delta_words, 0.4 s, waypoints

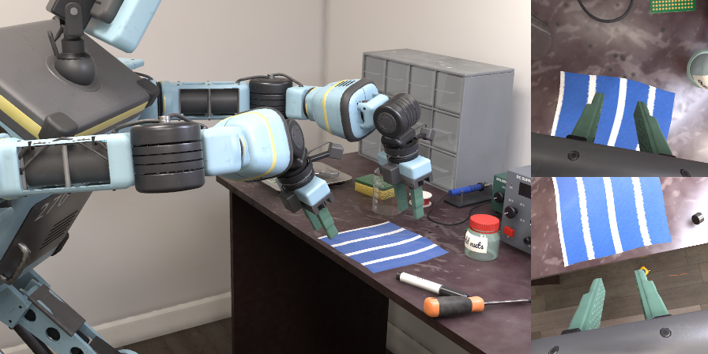R 112 506 1212, 42 88 23, 49 0 -87, 38. L 298 508 1318, 22 97 13, 47 1 -88, 38. Camera 1327, 0 32 95, 100 0 0

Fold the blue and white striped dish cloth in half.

R right 51 down 33 away 29 tipaway 12 ccw 1 tipright 21 L right 15 down 30 away 8 tipaway 11 ccw 1 tipright 21
